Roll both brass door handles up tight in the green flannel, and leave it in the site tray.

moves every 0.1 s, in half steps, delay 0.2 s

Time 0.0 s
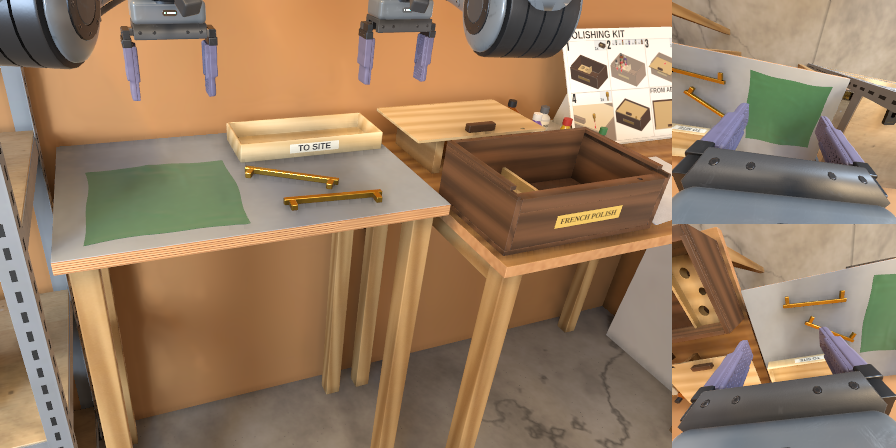C531 R532570488500600500407500462094e552524400 L450570449500600500407500462094e448522358

hold
R502514478506492499500 L496510480500492500500
R507534445514480501500 L491524449502480500500
R510550417518474502500 L486536423502474500500
R510552415518472502500 L484536421502472500500
R508548421520470502500 L485532427504472502500
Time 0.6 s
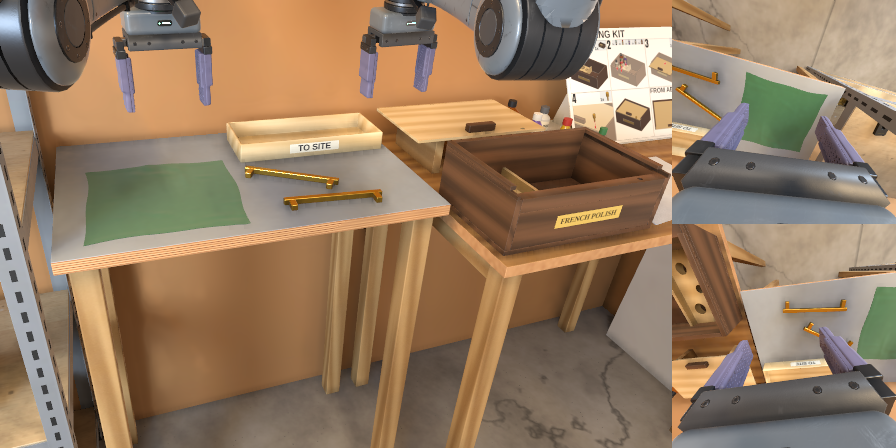C531 R533576477499600509413503451094e556530385 L448574439500600501413500451094e448527348

R510548421520470502500 L487534427504472502500
R510550417520472502500 L486536423502472500500
R508548421520472502500 L487534425502472500500
R508546421520472500500 L487530425502472500500
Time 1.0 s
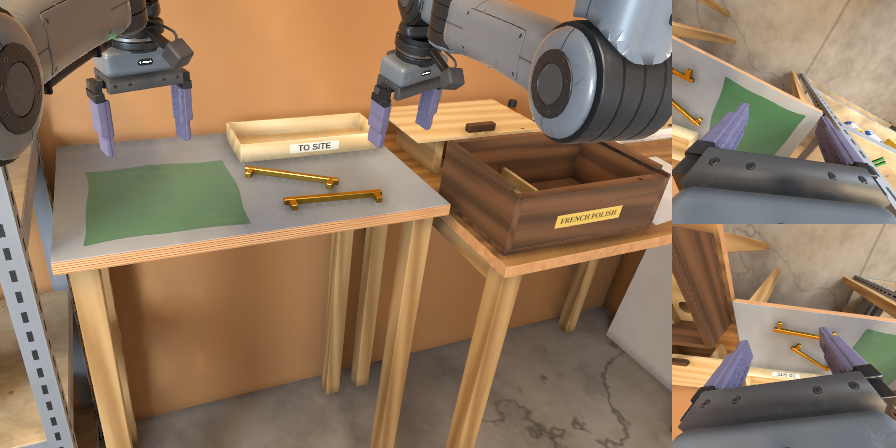C531 R535587459494597524426511434094e565533360 L445582422499600503426502433094e446532330

R506544417520472502495 L491526425504472500489
R506542413514472501500 L494522422504472500500
R505538411508472497484 L496518420502472500479
R503532409499470494500 L498512422502472500500
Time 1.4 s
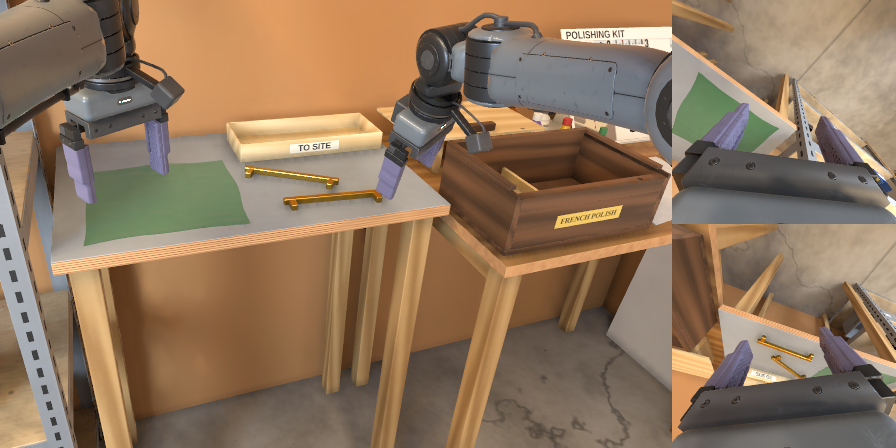C531 R537597441487593535442521421091e582527342 L443588405499600506442504418094e445532311

R503526403489472491489 L502508419504474500472
R500522400485472487500 L502506417504474500500
R500520398485472487489e532476477 L502506417502472498490
R502520397485472487500 L504506417502472498500
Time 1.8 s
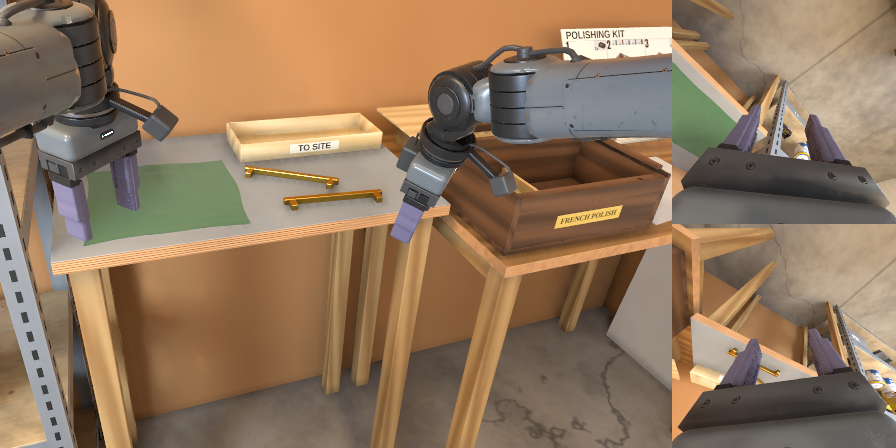C531 R537603419486595526462520410067e593521334 L443590387497600508461506408063e445529293

R500520398483472488489 L504506417504472500490
R500518400483470488500 L502504417504472500500
R502518399485472485489 L502504417502472500491
R502518399485472485500 L504506417502472500500
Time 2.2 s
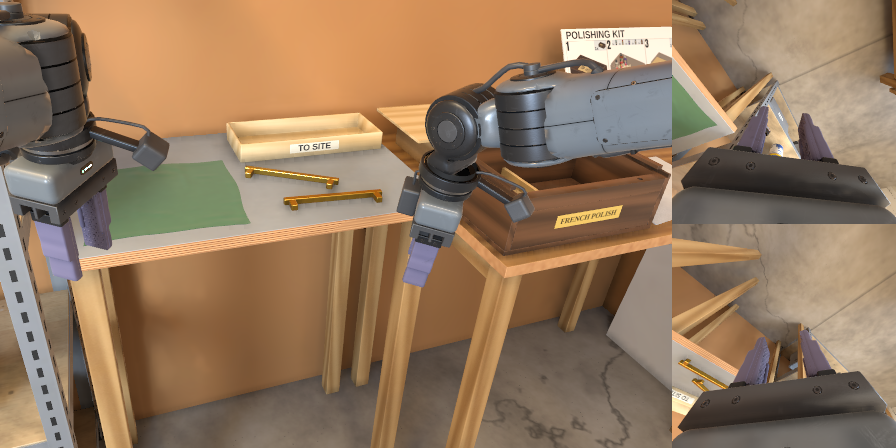C531 R537608396492599512485511402045e601516332 L443591368497599510482509402043e448521275

R500518400485472487500 L502506417504472498500
R501514426487480491500 L502504440502480498500e556456452
R503506468 L503502474500492500500e508482479
R496500498498498500500
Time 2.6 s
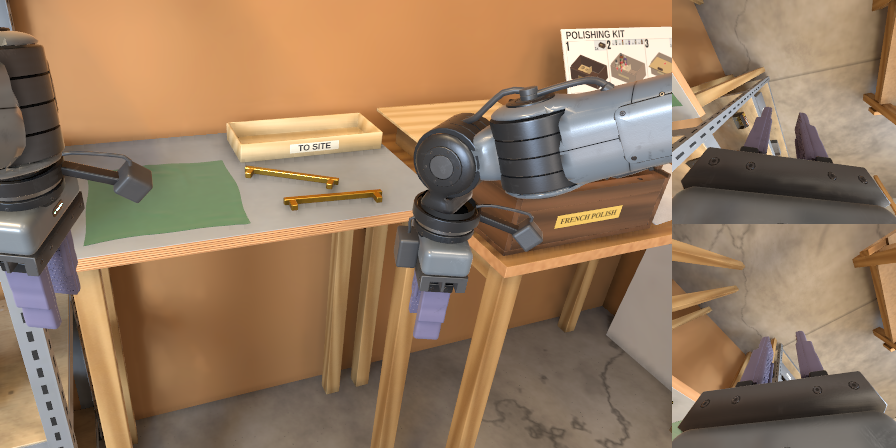C531 R538611375500600500505500400034e607513336 L445592351496599511502511401034e459510261

hold
R502500500500500500500
hold
B501500500
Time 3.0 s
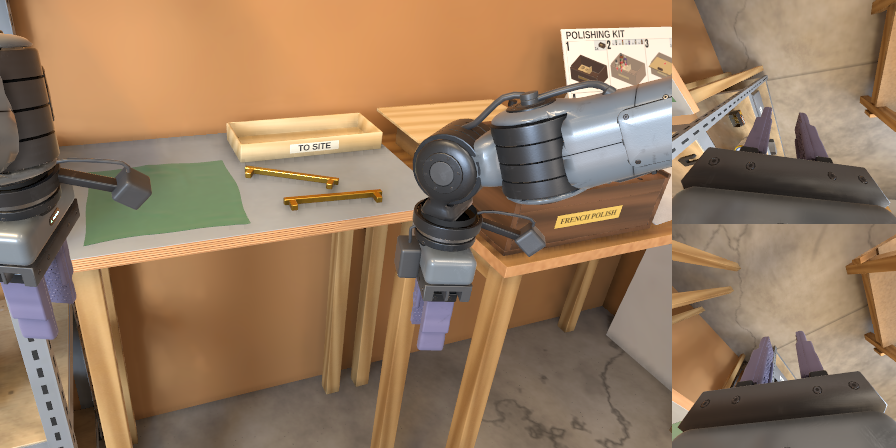C531 R538611375500600500506500400034e607513336 L444592351496599511502511401034e458510260

B508497503
B519493508
B532490514
B543487518
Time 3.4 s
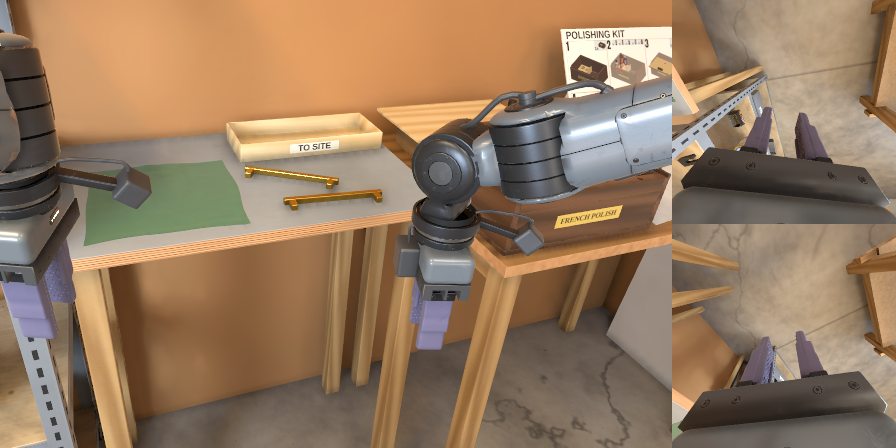C531 R537611379500600500507500400034e607513341 L444592354496599511503511401034e459510264

B551484521
B556482523
B558482523
L498500500 B556483523
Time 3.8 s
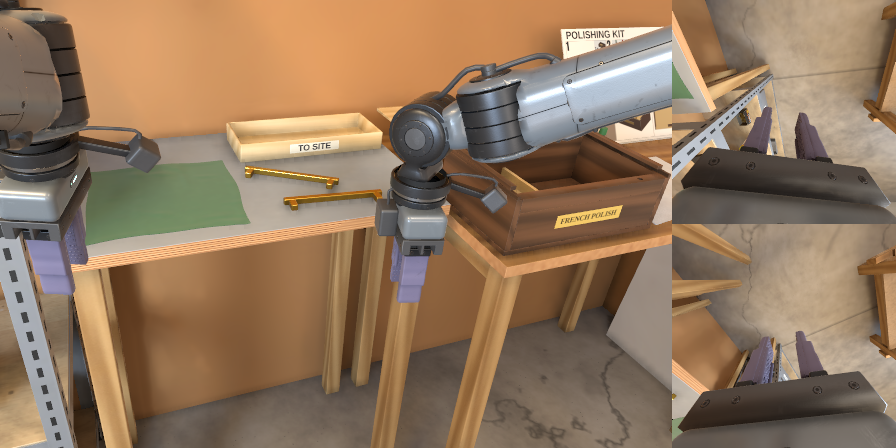C531 R532611404500600500513500401034e604513370 L440592373495599511509511401034e461510284

B551484521
B544486518
B534490514
B521494509
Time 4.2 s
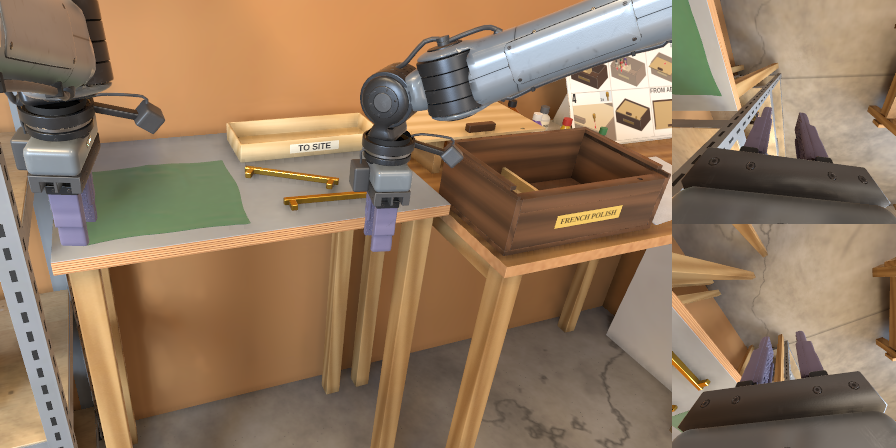C531 R525611430500600500520500402034e599513400 L435592393494599510516511402034e462510305

B509497504
B507496503
B517492506
B531487511
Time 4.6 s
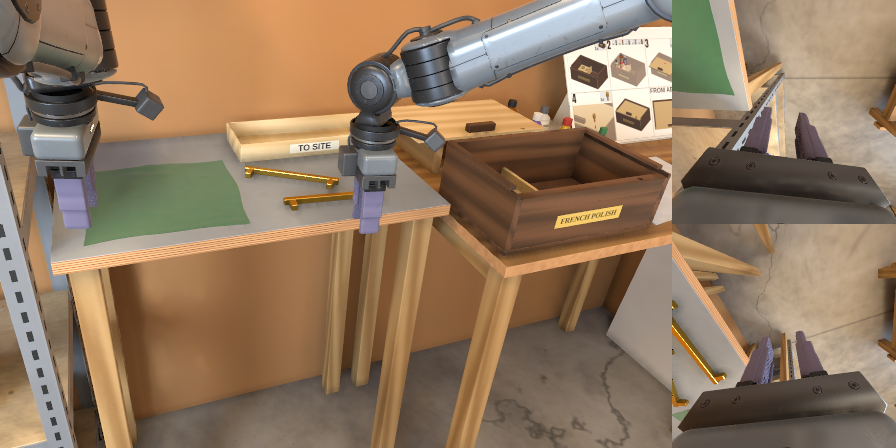C531 R522611436500600499521499402034e597513409 L434592397494599510517511402034e462510311

B543482516
B550479518
B552477519
B550478518
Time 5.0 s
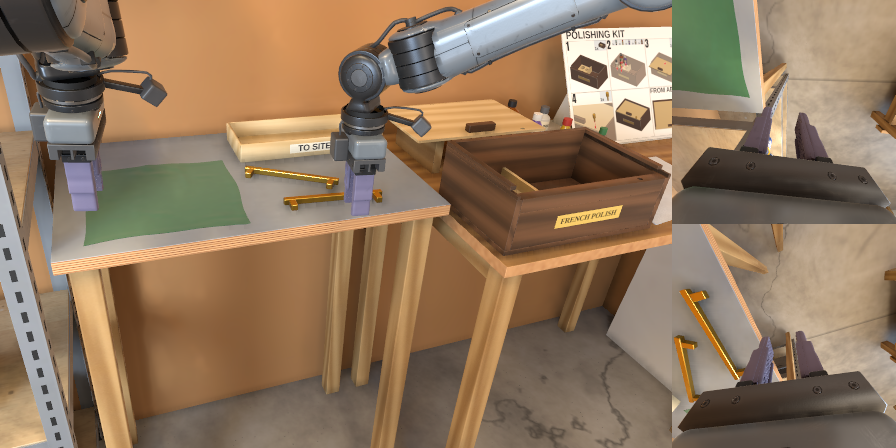C531 R517611456500600500526500403034e593513432 L430592413494599510522511403034e462510328

B544481516
B534486512
B521492508
hold
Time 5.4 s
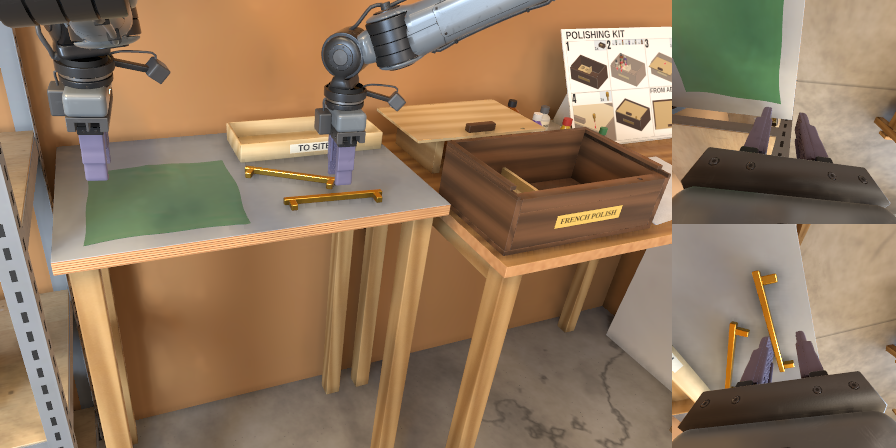C531 R511611479500600500530500405034e588513457 L426592432493599510527511404034e462510347

hold
hold
hold
hold
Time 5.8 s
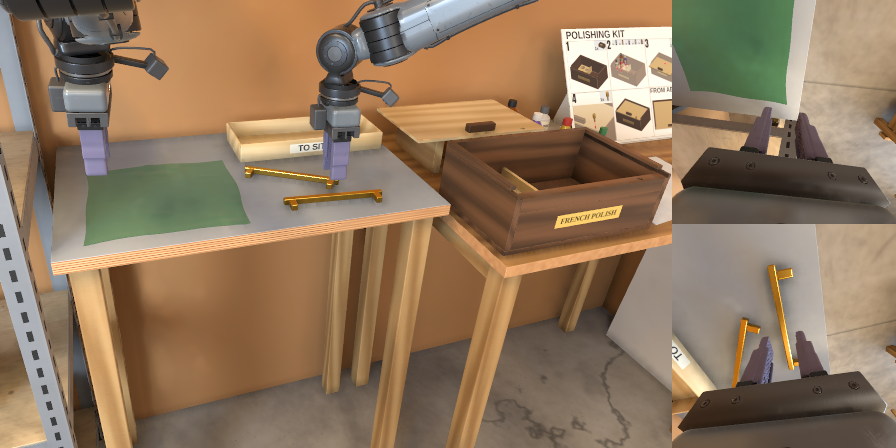C531 R510611479500600500531499405034e587513459 L425592432493599509527511404034e462510349

hold
hold
R500506500
R503534505
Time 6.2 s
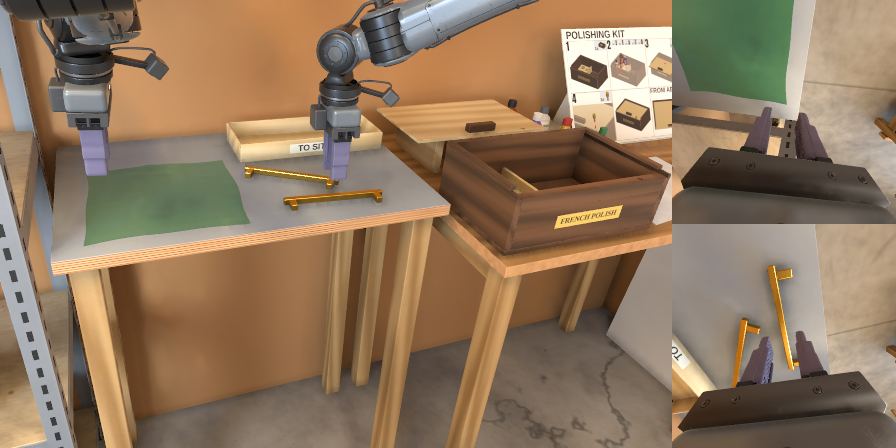C531 R510611480500600500531500405034e587513460 L425592433493599509527511404034e462510349

R505560507
R503558505
R500542502
R500522500
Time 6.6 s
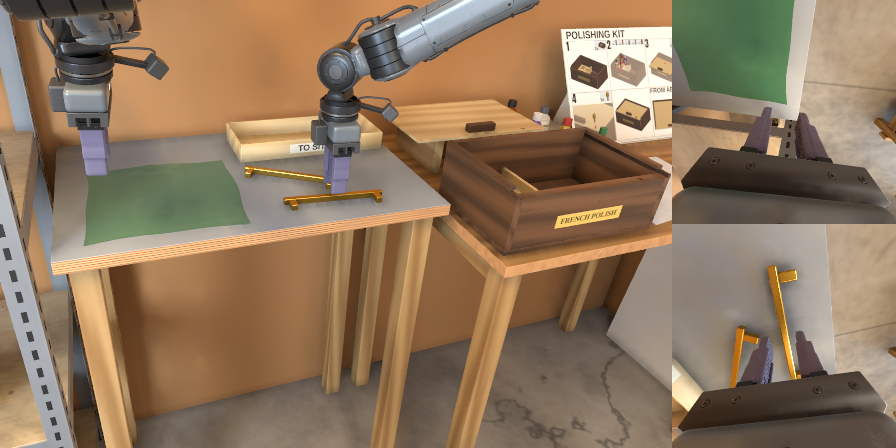C531 R511621481500600500531500405034e583516460 L425592433493599509527511404034e462510349

hold
hold
R500500500500500500466
hold
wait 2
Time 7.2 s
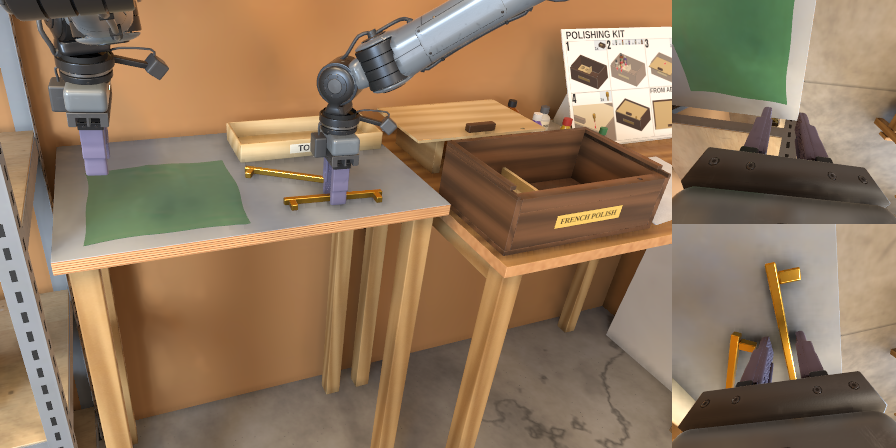C531 R510624481500600500531500405034e582517460 L425592433493599509527511404034e462510349

hold
R500500500
hold
hold
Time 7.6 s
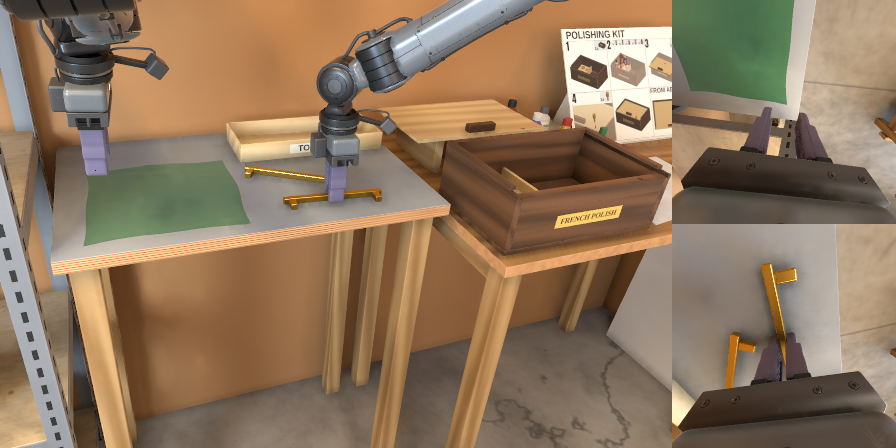C531 R510624481500600500531500405011e582517460 L425592433493599509527511404034e462510349

R494464501
R480434501
R449446502
R416478503
R398494504500498500500
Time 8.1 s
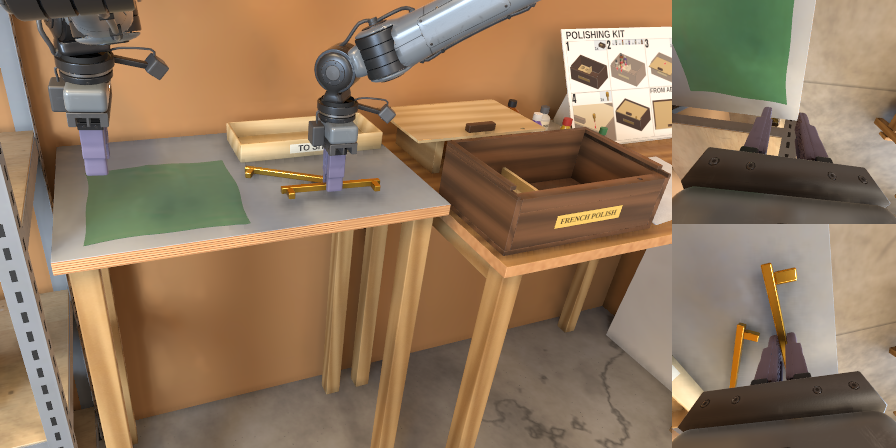C531 R507616481500600500531500405011e582517461 L426592433493599509527511404034e462510349

R398498504
R398498504500498500500
R396498503500498502500
R398498504500498502500
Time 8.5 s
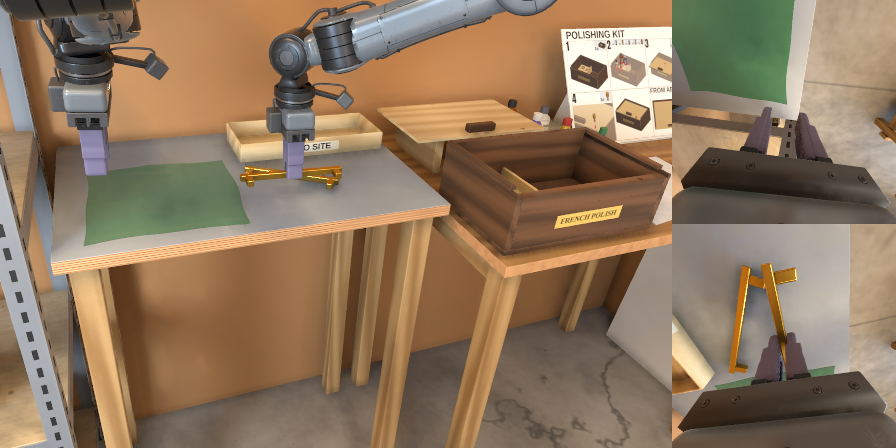C531 R486614482501600500532500405011e566527467 L425592433493599509527511404034e462510349

R400498502500498500500
R398498502500498500500
R398496504
R398496504500498502500
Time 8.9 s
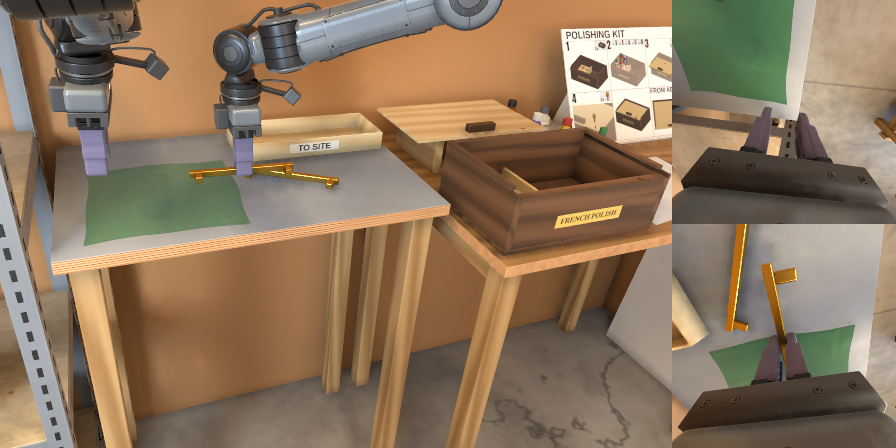C531 R463614482500600500533500406011e545532471 L425592433493599509527511404034e462510349

R400498504
R404502503500498500500
R415508502500498500500
R447528502
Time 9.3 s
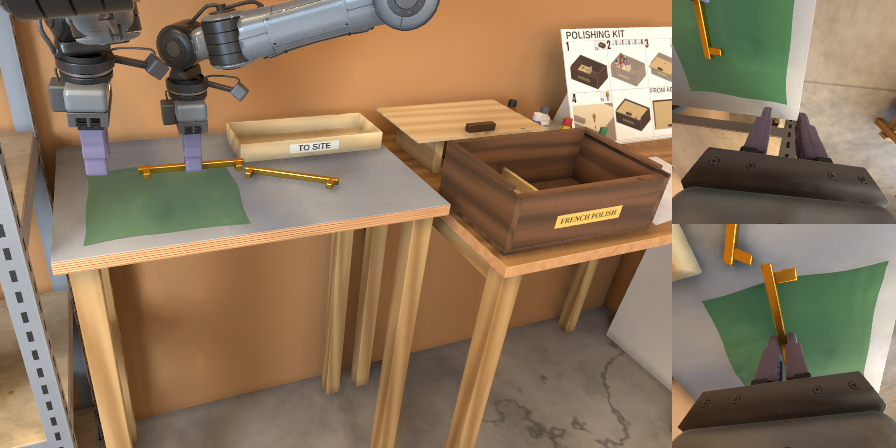C531 R441615483500600500535500406011e523532474 L425592433493599509527511404034e462510349

R480546501
R500542500
R500526500500500500523
R500510500
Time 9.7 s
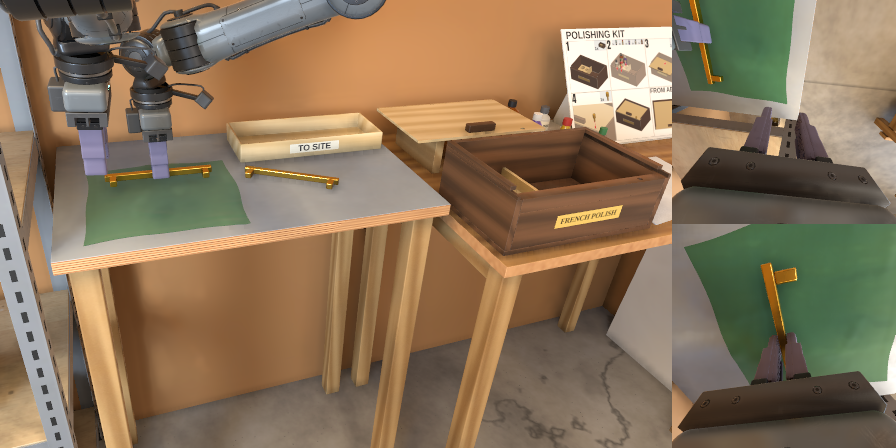C531 R431622483500600500535500406011e512530474 L425592433493599509527511404034e462510349

hold
hold
R502502500
hold
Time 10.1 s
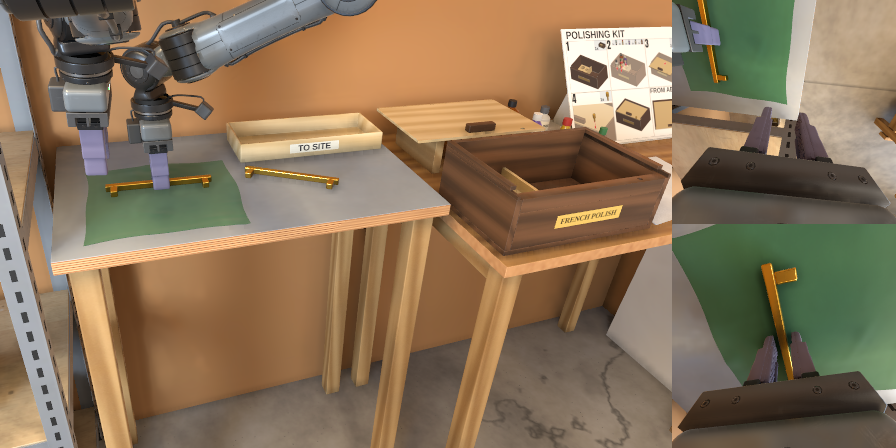C531 R431624483500600500535500406034e511529474 L425592433493599509527511404034e462510349

hold
hold
R508462503
R521428507500504500500
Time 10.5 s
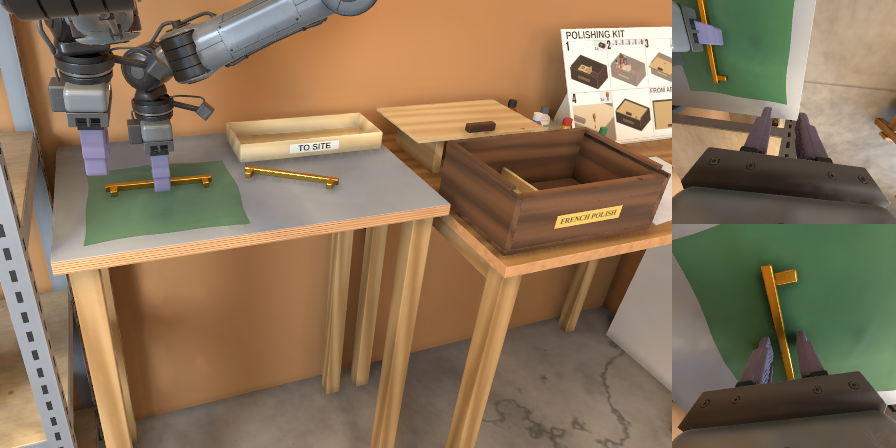C531 R431624483500600500535500406034e511529474 L425592433493599509527511404034e462510349

R554446515500514500500
R584478522500522500500
R601494527500526500500
R604496531500528500500
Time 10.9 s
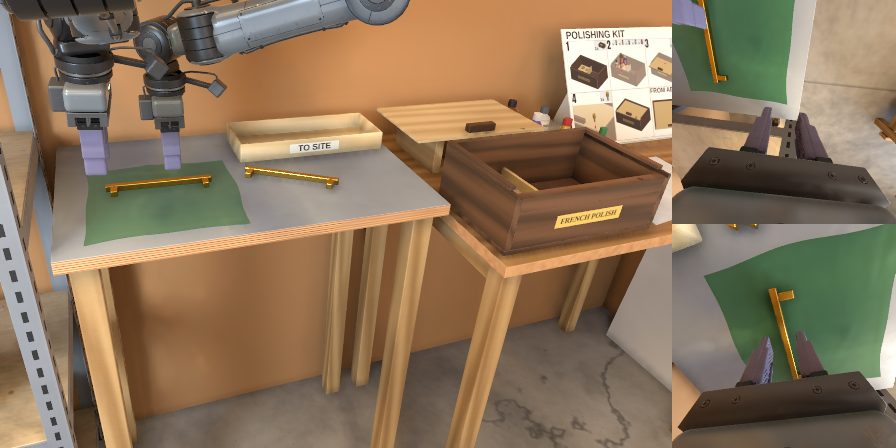C531 R441613487500600500526500404034e527532473 L425592433493599509527511404034e462510349

R604498531500528498500
R603498529500528498500
R603498529500526500500
R603498529500526500500
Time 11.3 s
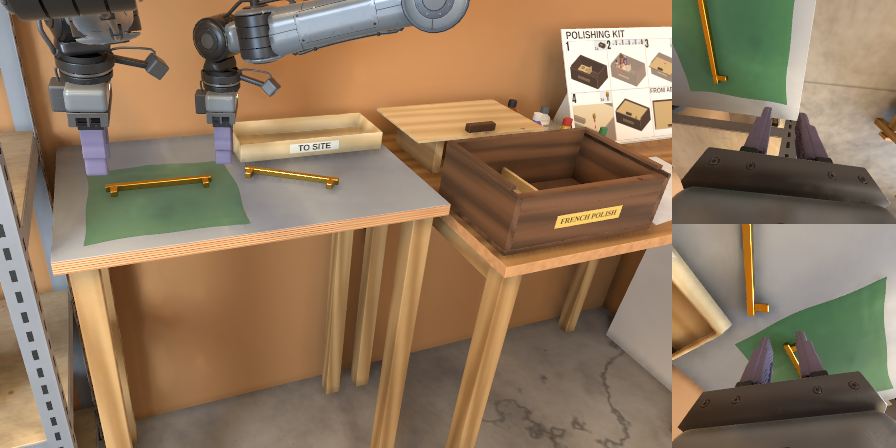C531 R464612493500600500505500400034e547532469 L425592433493599509527511404034e462510349

R603498529500526500500
R593496527500526500500
R558498518500516498500
hold
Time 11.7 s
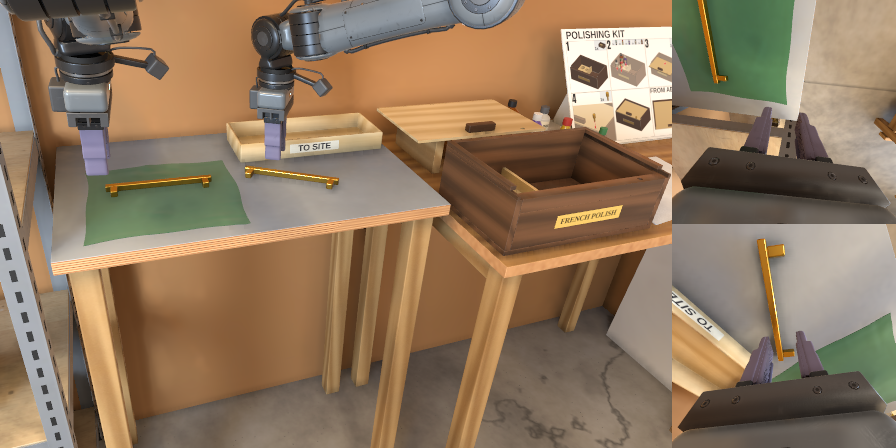C531 R487612500499600500485499401034e561527457 L425592433493599509527511404034e462510349

hold
R500500500
R502506500
R502534502
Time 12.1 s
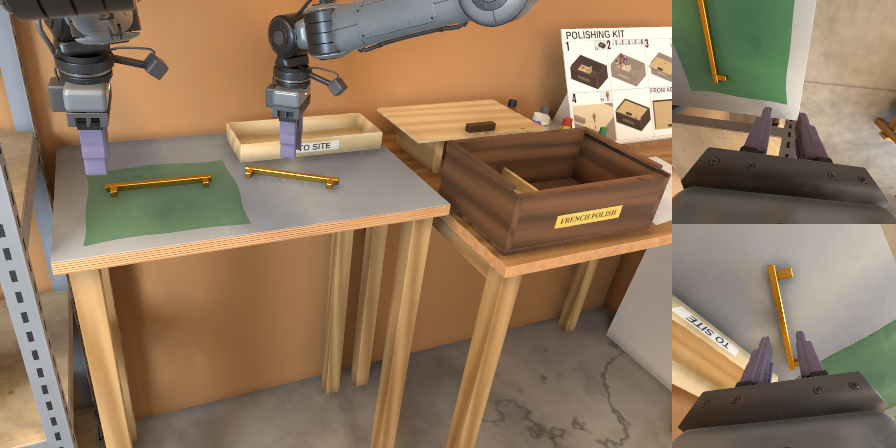C531 R489612500500600500483500401034e562526456 L425592433493599509527511404034e462510349

R501560504500498500500
R501558504
R502540502
R500520500
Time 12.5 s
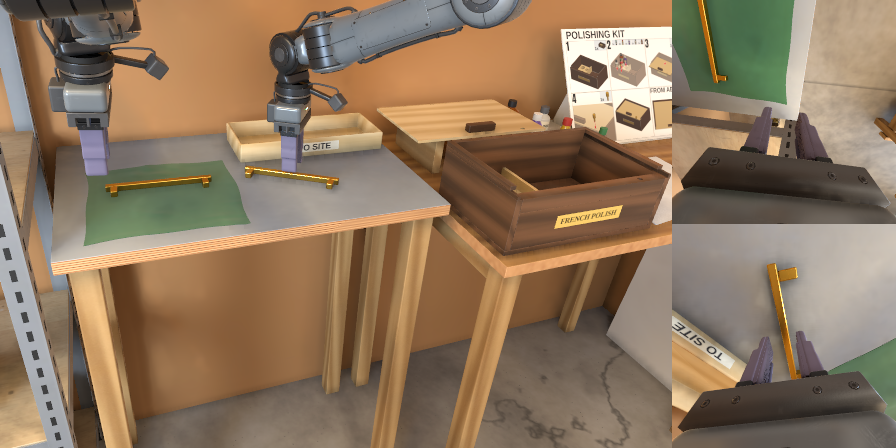C531 R489622501501600500484500401034e558528457 L425592433493599509527511404034e462510349

R500506500
hold
R502500500500500500466
hold
hold
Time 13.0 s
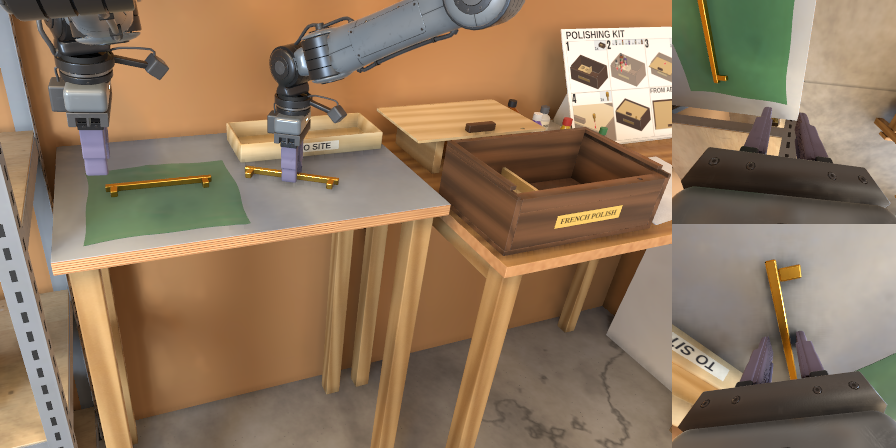C531 R490624501500600500484500401034e557528458 L425592433493599509527511404034e462510349

hold
hold
hold
hold
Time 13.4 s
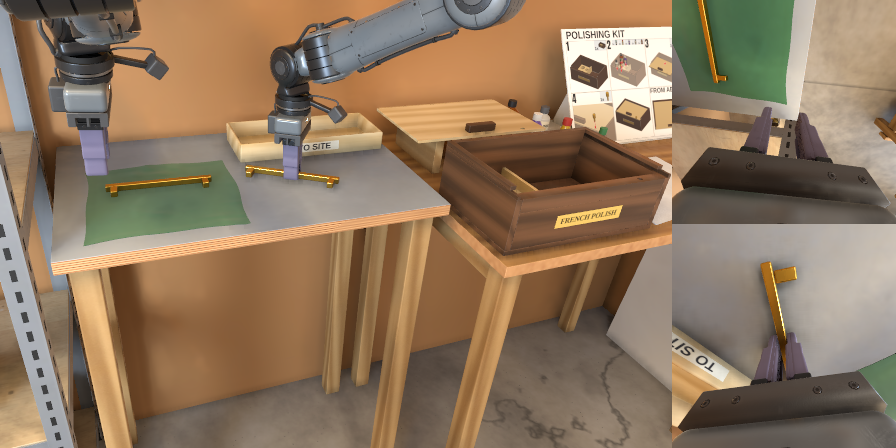C531 R490624501500600500484500401011e557528457 L425592433493599509527511404034e462510349

hold
R492462499502498500500
R479432495502496500500
R448446483500488500500
R417476476498478500500
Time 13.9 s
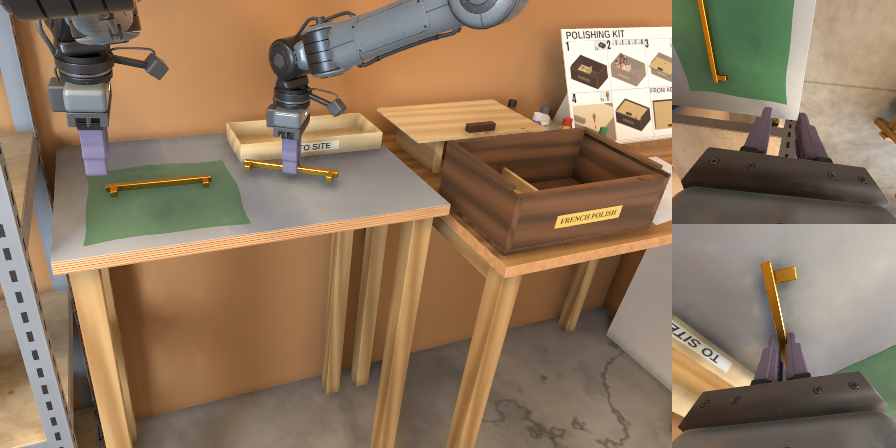C531 R488617501500600501485501401011e560527458 L425592433493599509527511404034e462510349

R401492472498474500500
R400496470500476502500
R402496470500476502500
R402496470500474500500
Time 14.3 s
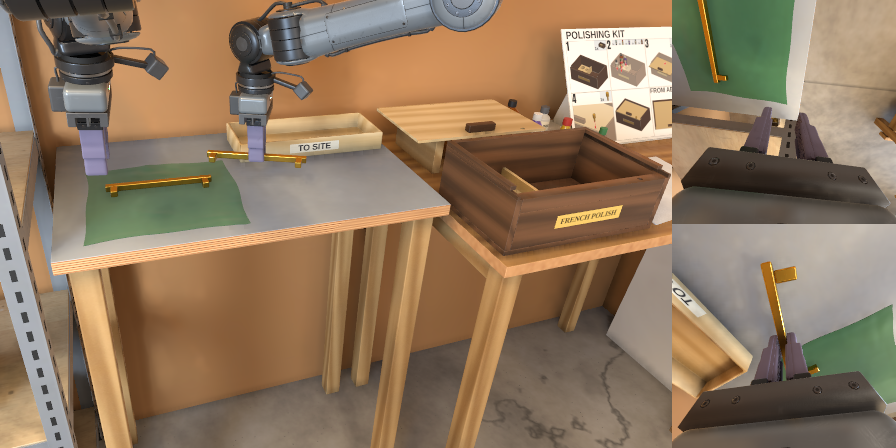C531 R468614495500600500503500400011e550531468 L425592433493599509527511404034e462510349

R399496471500474500500
R400496470500476502500
R402496470498476502500
R407500471498476500500
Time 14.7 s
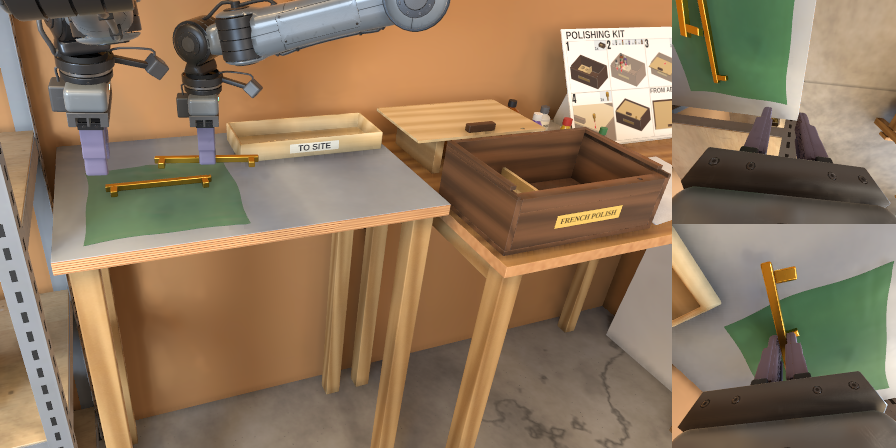C531 R446614488500600501523501403011e531533474 L425592433493599509527511404034e462510349

R432516481500484500500
R463534490500492502500
R488536496500496500500
R498526500500498500523
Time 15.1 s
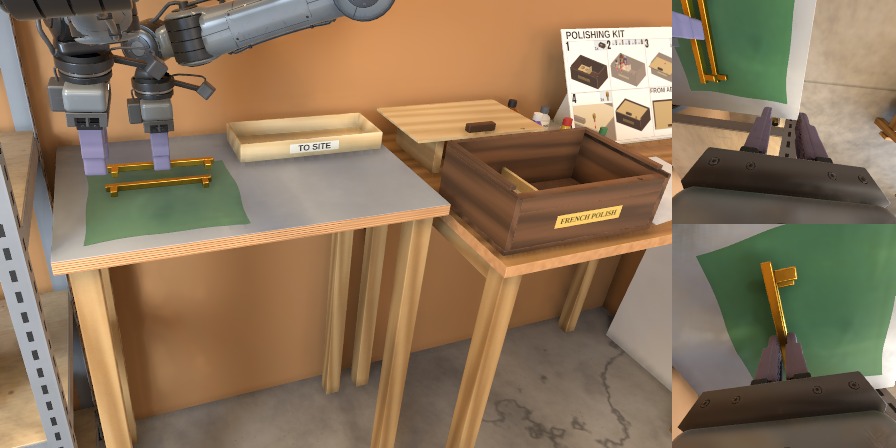C531 R430618483500600500535500406011e515530475 L425592433493599509527511404034e462510349

R500512500
hold
hold
hold
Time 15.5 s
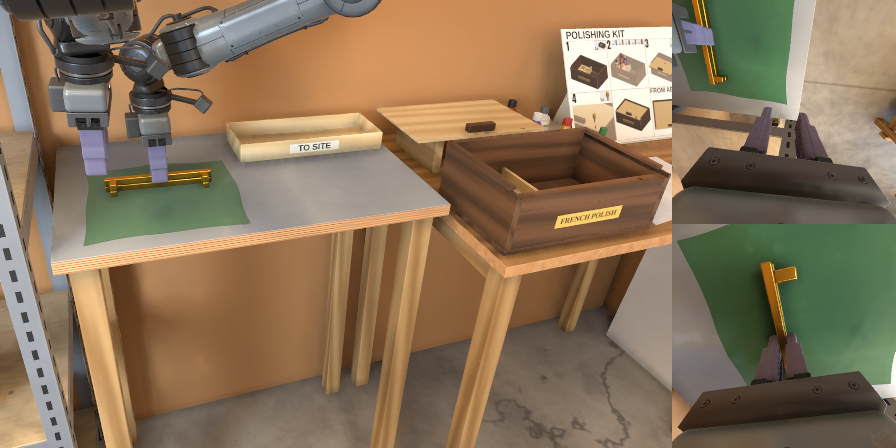C531 R430621483500600500536500407012e512530475 L425592433493599509527511404034e462510349

hold
hold
hold
hold
R502472502 L486516538498498498500
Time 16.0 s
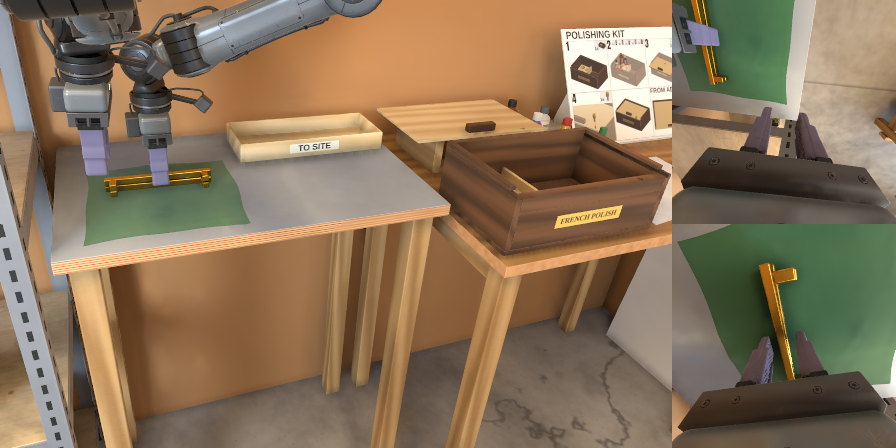C531 R430621483500600500536500407034e513530475 L425592433493599509527511404034e462510349

R505448507 L471530578495496495500
R514460529 L464534597495494495500
R522486542 L463534591494494497500
R532504550 L467534590495496495500
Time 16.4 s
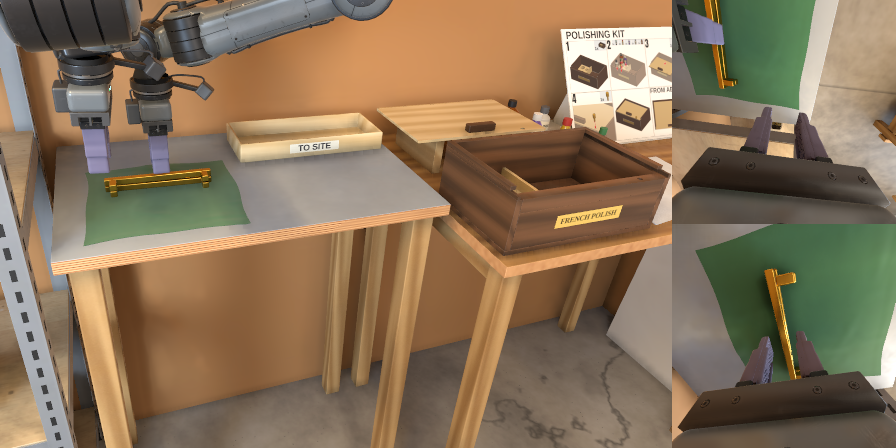C531 R431614486500600500536500407034e517531476 L420597446495600506530508405034e455521362

R533510558 L467534592495496495500
R534512562 L467534592495496495500
R533512560 L465534590496496497500
R533514556 L466538588496496497500
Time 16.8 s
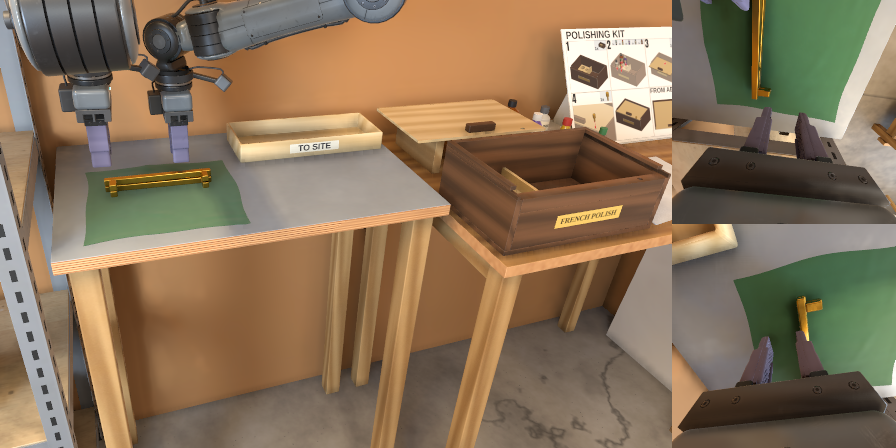C531 R439615498500600500536500407034e522532478 L413605467499600502533502406034e448531386

R530518550 L468542586
R521526534 L468544586500498500500
R509532518 L469546576
R503528507 L480548549
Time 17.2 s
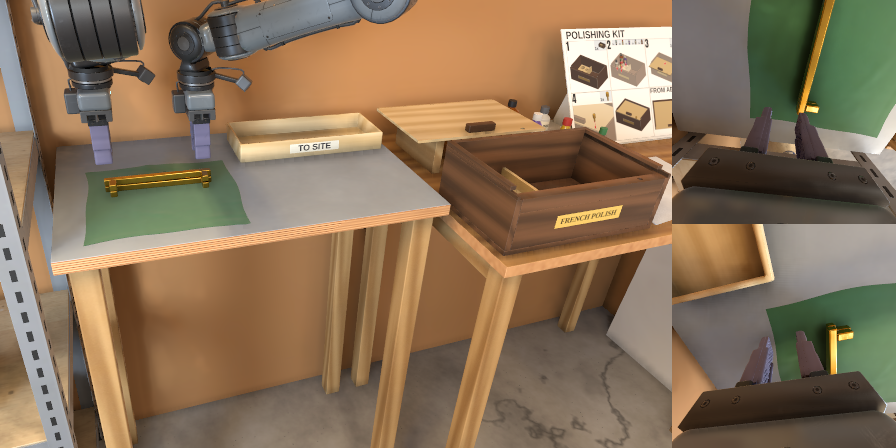C531 R445620509500600500536500407034e525532481 L405614486500600500535500406034e442532410

R500522500 L493550521
R503518496 L499538504
R500512498 L500522500
L498510500
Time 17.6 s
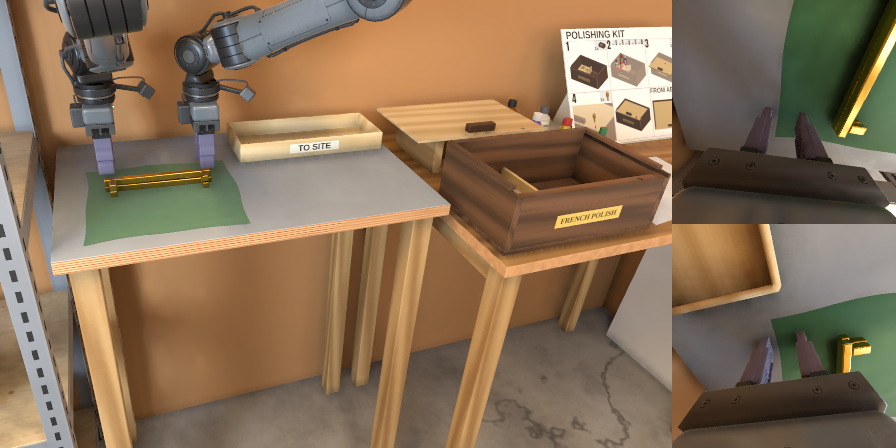C531 R445625510500600500536500407034e523532482 L403624493500600500536500407034e439530421

hold
hold
R502506498 L501504496
R502504498502502500465 L501502496500500500465
L501500496
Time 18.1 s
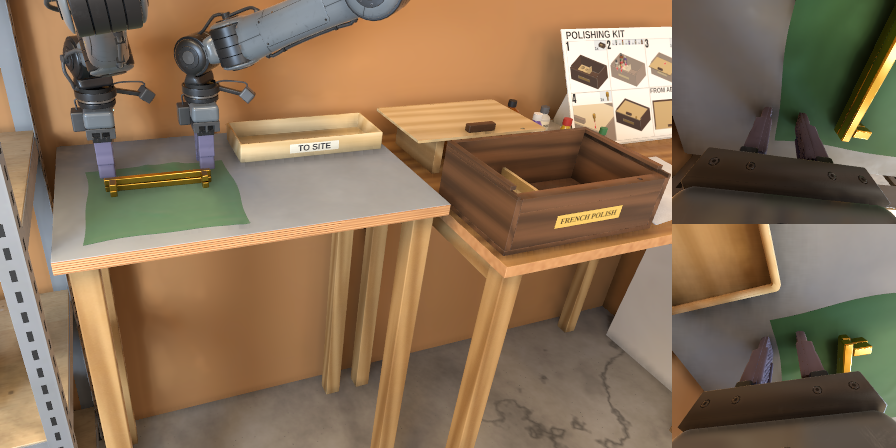C531 R445625510500600499536499407034e522531482 L402625494500600500536500407034e438530422

R500502500
hold
hold
hold
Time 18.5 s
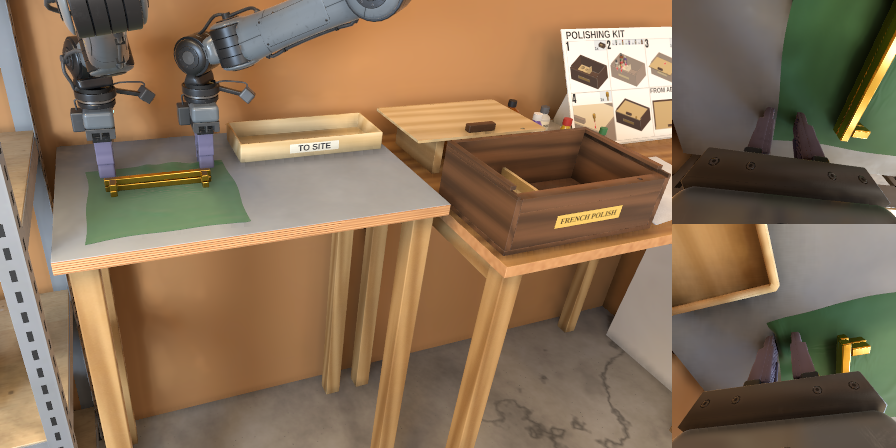C531 R445625509500600500535500406008e523532482 L402625493500600499536499407015e439530422

hold
hold
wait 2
R508472489 L504468487
R512444476 L511438471
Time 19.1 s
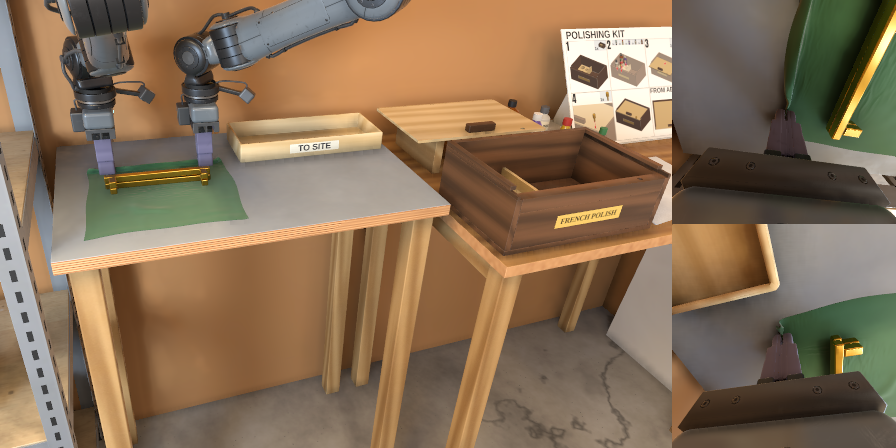C531 R445624509500600500535500406002e523532482 L402625493500600500536500407002e439530421

R519442457 L520438453500500500500
R520452449 L523450443
R524472439 L527472433
R527494435 L528498430e522498427
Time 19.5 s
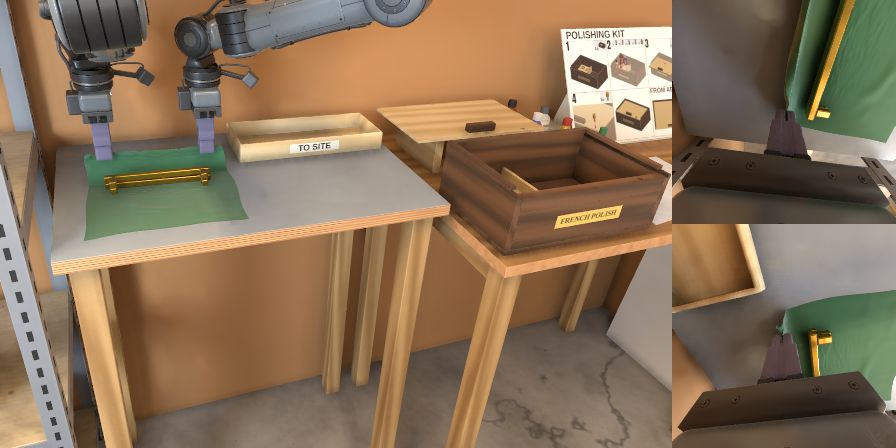C531 R449613501500600500535500406002e532533477 L406612484500600500536500407002e443532407

R523522445 L524528441
R514540462500500500516 L515546460500500500516
R509528483 L509530483
R503508494 L503510492
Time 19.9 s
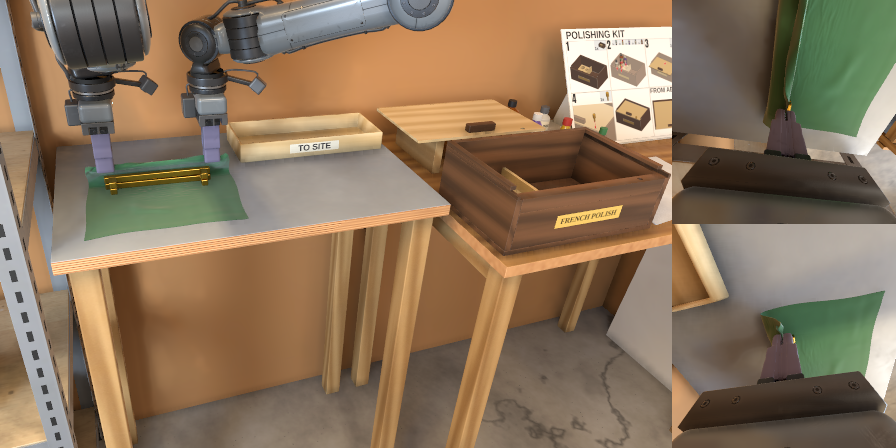C531 R453616490500600500535500406002e538533475 L411616472500600500536500407002e448532396

hold
hold
R500500500
hold
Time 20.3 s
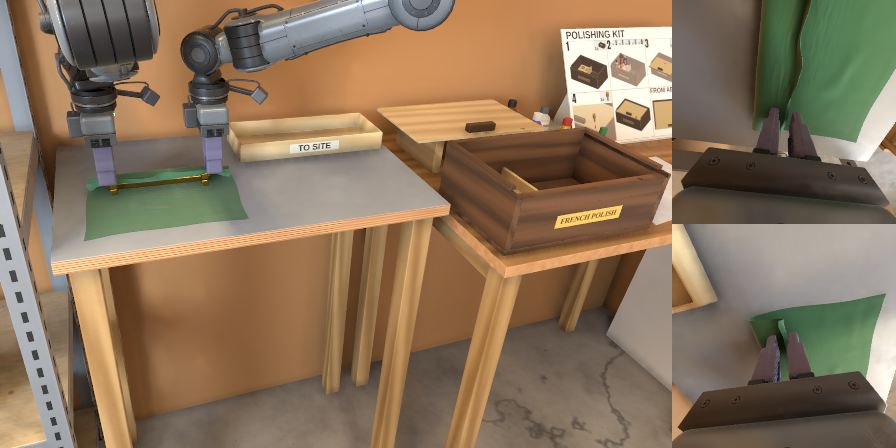C531 R454617489500600500535500406018e538533475 L411618471500600500536500407018e449532396

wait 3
R502500478 L502500478
R505502458 L502502460
R507512459e504500487 L504514460
R506522475 L504524476
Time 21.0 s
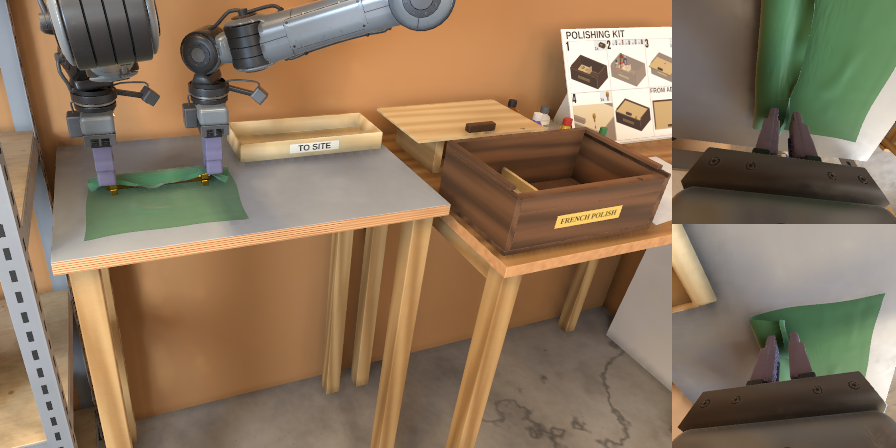C531 R454617486500600500535500406018e539533474 L412617468500600500536500407018e451531392

R509522471500498500500 L510524473500498500500
R517520456500496500506 L517518456500496500506
R523512443 L524510441
R526504439500498500512 L524502439500500500513
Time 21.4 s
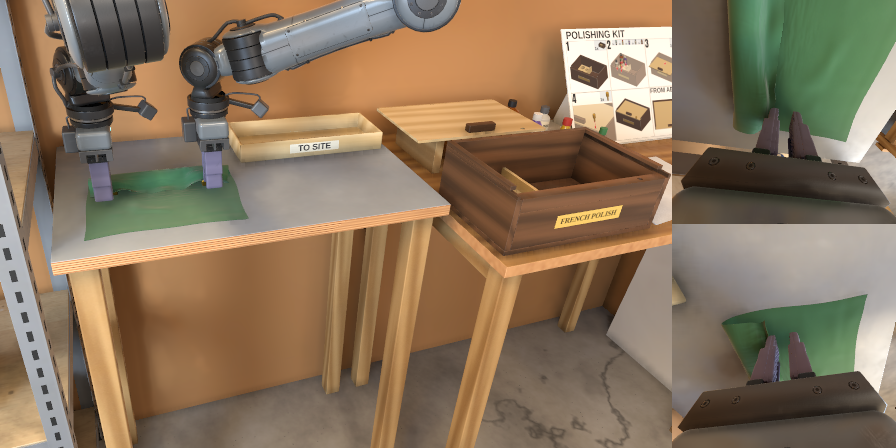C531 R456621478500600500536500407018e540533472 L413622461500600500537500407018e455530389

R524498437 L526498439
R524498439500500500504 L526500439500500500503
R521502447 L520502449
R517506460 L514506464
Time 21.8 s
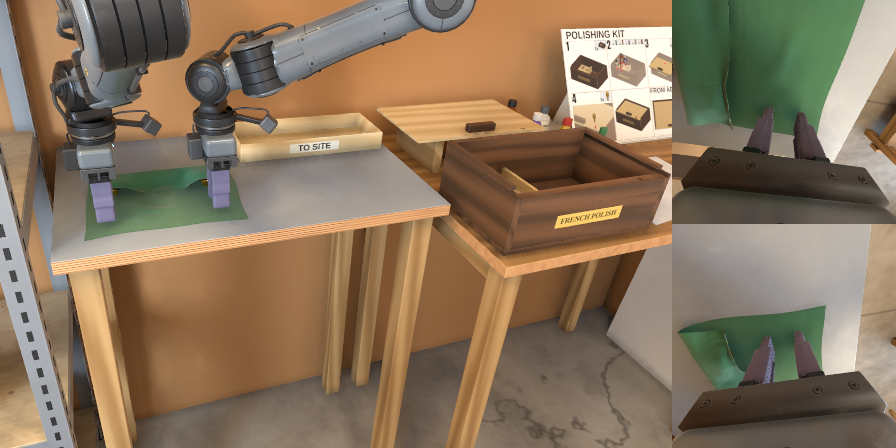C531 R461622465500600500537500407034e545532471 L419623447500600500537500407034e463526379

R509510479 L507510483e502496488
R503514494 L501514494
R498510500
L500502502
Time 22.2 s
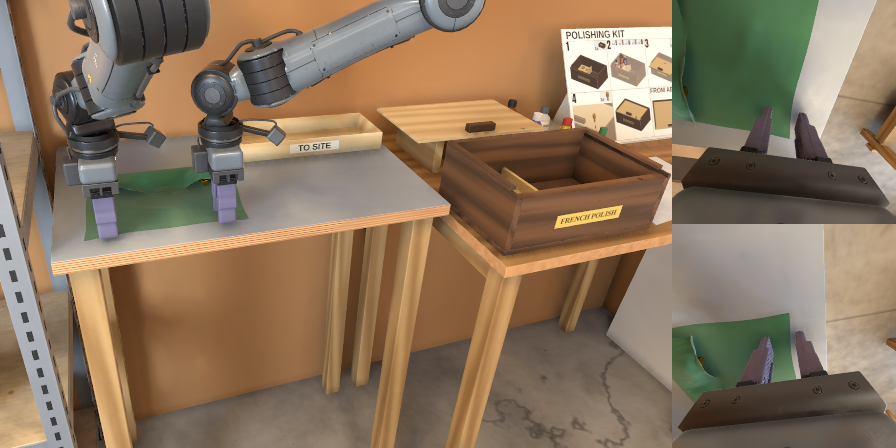C531 R465624457500600500537500407034e545532470 L422624440500600500537500407034e465524375

hold
hold
R502502502500500500466 L502502500498500500466
hold
L500502500500500500500
